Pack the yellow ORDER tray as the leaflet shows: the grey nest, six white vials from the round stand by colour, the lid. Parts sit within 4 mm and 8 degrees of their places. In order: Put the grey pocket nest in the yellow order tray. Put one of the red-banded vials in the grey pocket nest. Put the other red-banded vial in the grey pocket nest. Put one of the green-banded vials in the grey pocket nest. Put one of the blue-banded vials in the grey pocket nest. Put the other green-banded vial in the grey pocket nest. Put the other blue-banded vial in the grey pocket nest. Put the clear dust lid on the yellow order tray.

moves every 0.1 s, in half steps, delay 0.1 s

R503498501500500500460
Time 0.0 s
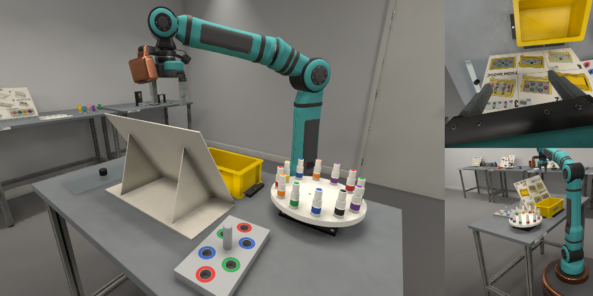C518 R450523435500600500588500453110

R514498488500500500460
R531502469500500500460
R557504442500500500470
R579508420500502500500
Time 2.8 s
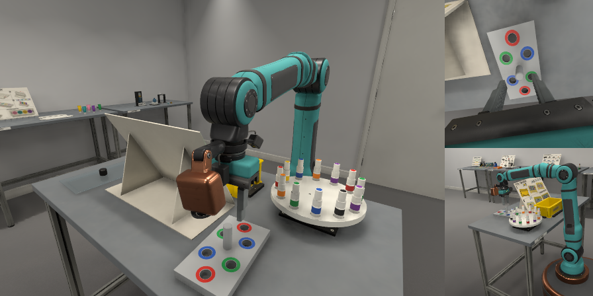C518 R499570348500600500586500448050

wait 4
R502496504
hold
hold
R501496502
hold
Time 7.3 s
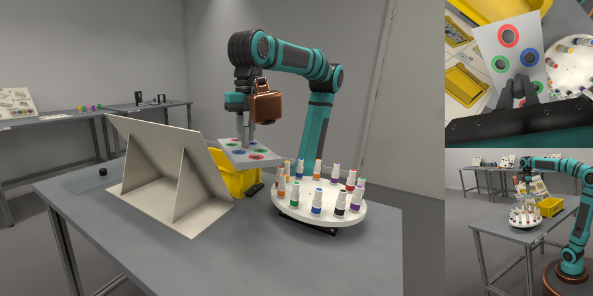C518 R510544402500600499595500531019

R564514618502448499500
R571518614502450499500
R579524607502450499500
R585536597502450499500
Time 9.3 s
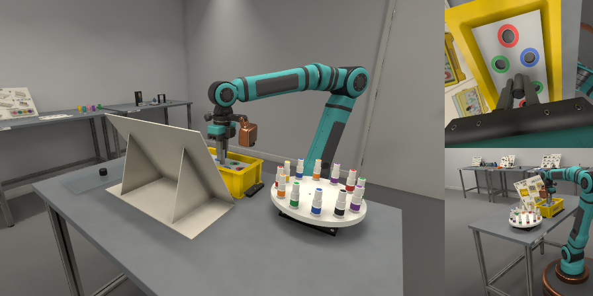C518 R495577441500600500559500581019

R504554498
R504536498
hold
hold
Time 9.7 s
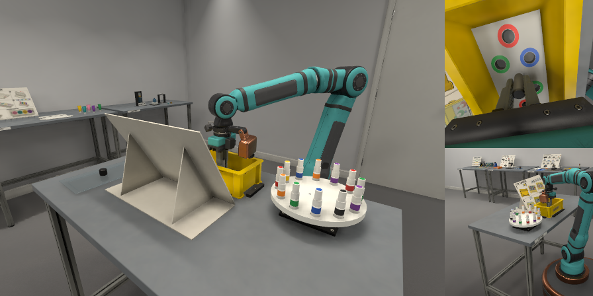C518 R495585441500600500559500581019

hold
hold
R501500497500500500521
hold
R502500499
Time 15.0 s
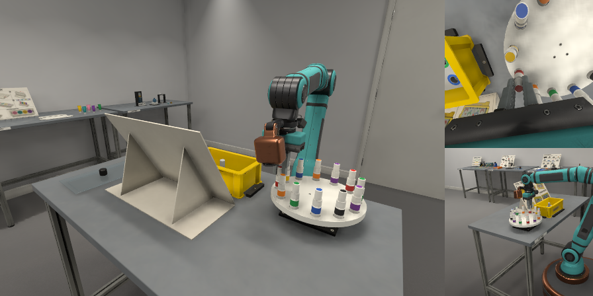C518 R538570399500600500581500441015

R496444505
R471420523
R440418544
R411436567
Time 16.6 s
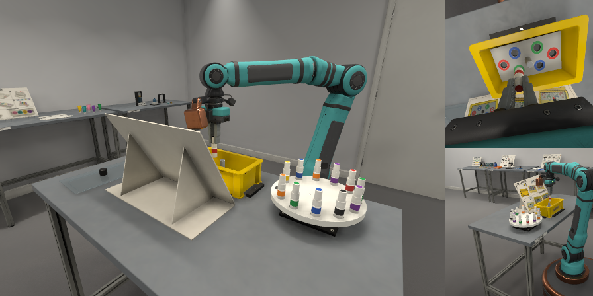C518 R484562448500600499581499441015

R456580536
R480558518
hold
hold
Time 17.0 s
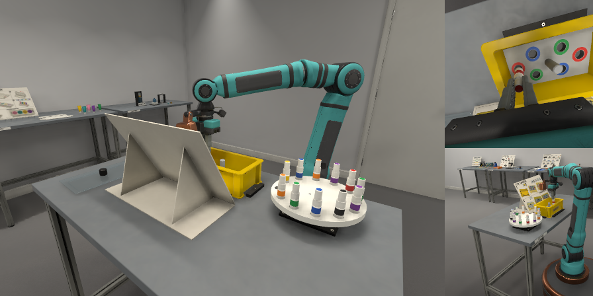C518 R478573453500600500581500441015

R501502502
hold
hold
hold
R503506501
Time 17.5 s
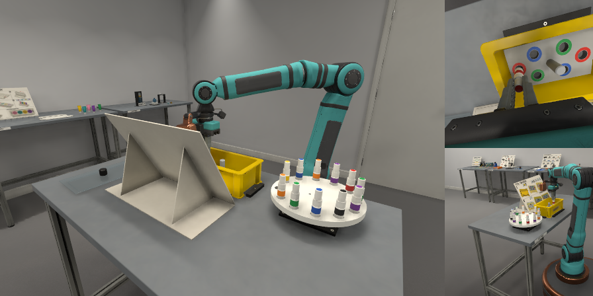C518 R478573454500600500581500441015

R503516501
R503524501
R501526502
R501528502
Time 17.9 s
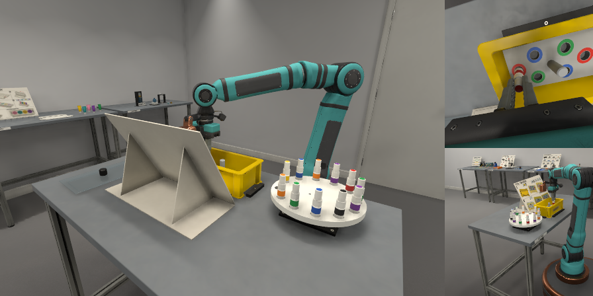C518 R478577453500600500581500441015

R502526504
R503518501
hold
hold
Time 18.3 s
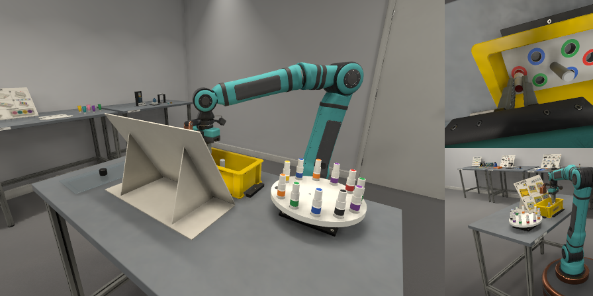C518 R479580453500600500581500441015

hold
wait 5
R503500501500500500511
hold
hold
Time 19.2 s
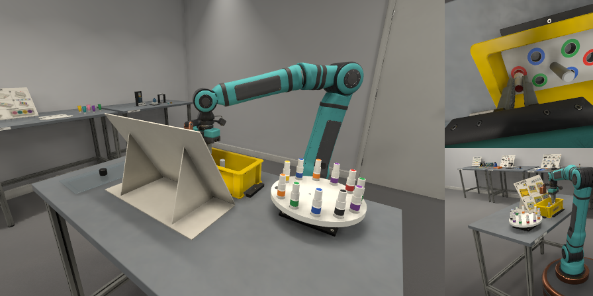C518 R479580453500600500581500441026

hold
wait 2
R501474502
R505446502
R524418494
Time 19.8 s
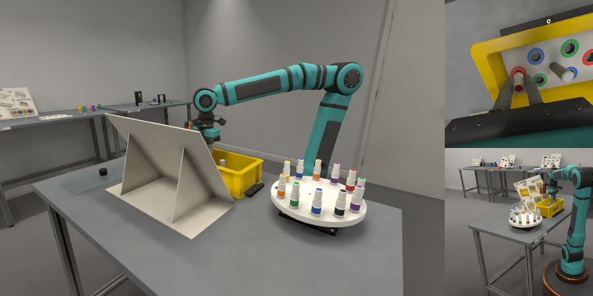C518 R479578453500600500581500441026

R548404483
R581420469
R608444459500500500510
R625468454
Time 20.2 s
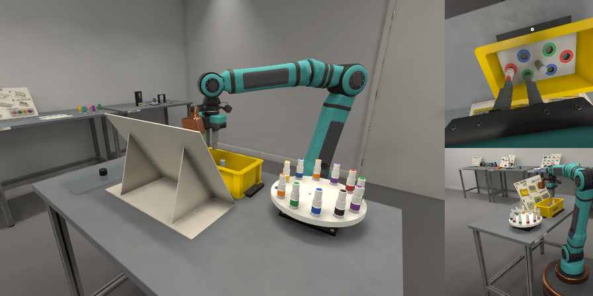C518 R488565448500600500581501441030

R633480452
R635486451
R634488450
R634488450
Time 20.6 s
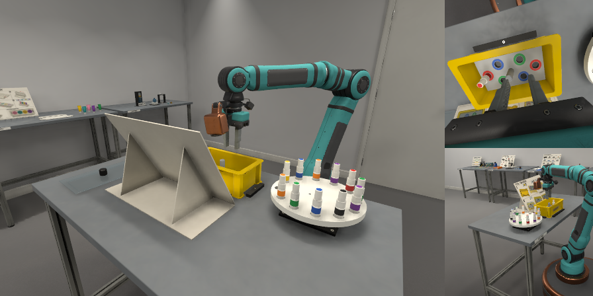C518 R509562437499600501581501441036

R632488451
R629488452
R625488454
R622490456
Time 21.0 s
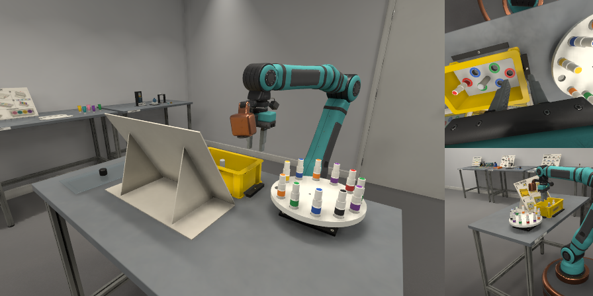C518 R528560426499600501581501441036

R617490456
R613490457
R613490457
R612490455
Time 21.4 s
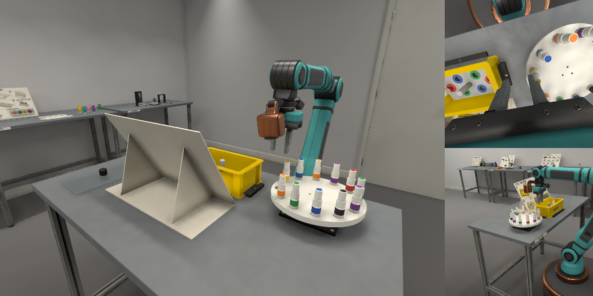C518 R546558417499600501581501441036

R613490457
R615490456
R617490455
R620490453
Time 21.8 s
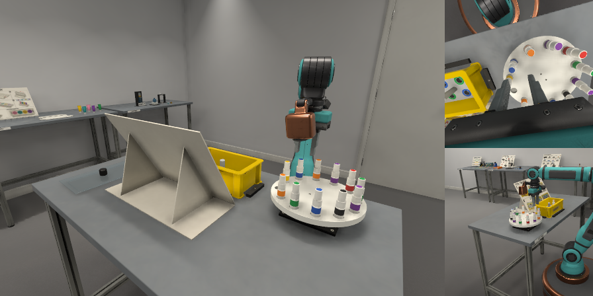C518 R563557407499600501581501441036

R624490451
R628494451
R617506455
R592526464
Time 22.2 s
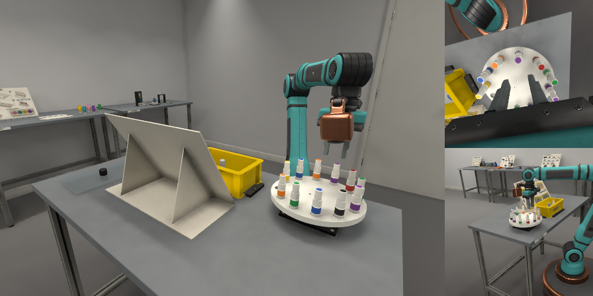C518 R579555398499600501581501441036

R560532476
hold
R514512497
R504504500
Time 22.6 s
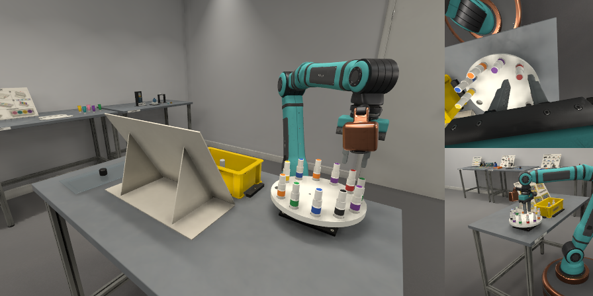C518 R588560393499600500581501441036

hold
hold
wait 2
R501518502
R499536503
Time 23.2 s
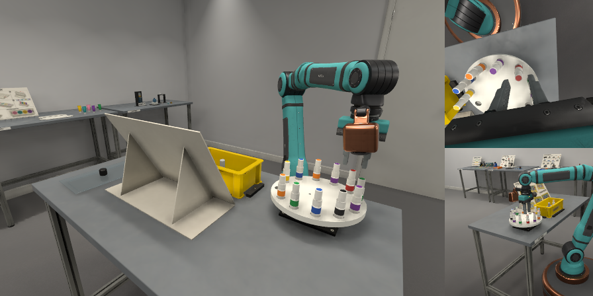C518 R588560393500600500581500441036

R499552503
R499552503
R501538502
hold
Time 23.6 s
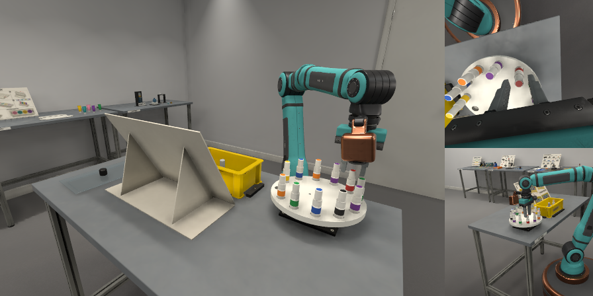C518 R588568393500600500581500441036

R501506502
R501500502500500500464
hold
hold
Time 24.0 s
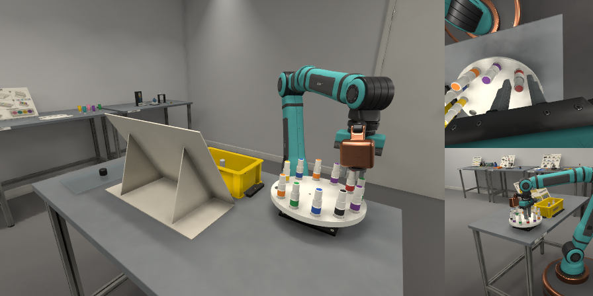C518 R588570393500600500581500441015

hold
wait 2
R500474500
R496448502
R480416509
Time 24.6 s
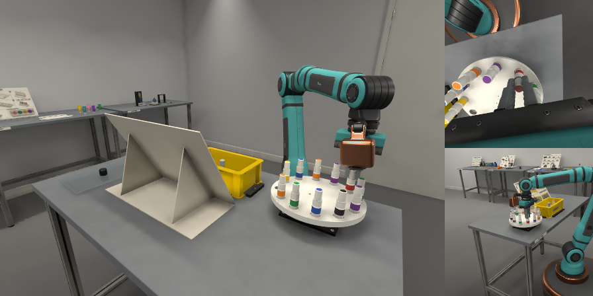C518 R588567393500600500581500441015

R457400517
R424406528
R398424535
R383448541
